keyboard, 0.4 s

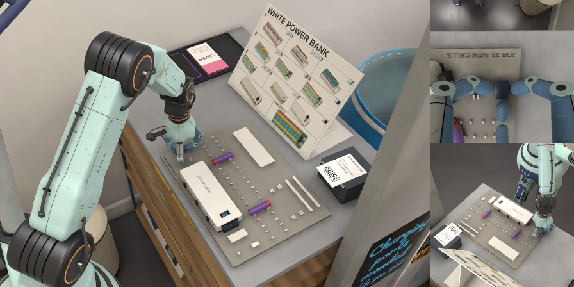R -100 1050 906, 0 100 0, 0 0 100, 29, tips 0 -23 132, 19 11 132, -19 11 132. Base. Camera 1062, 0 74 67, 100 0 0

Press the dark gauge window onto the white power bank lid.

> x13 thumb 0 4 0 index -5 -3 1 middle 5 -3 1
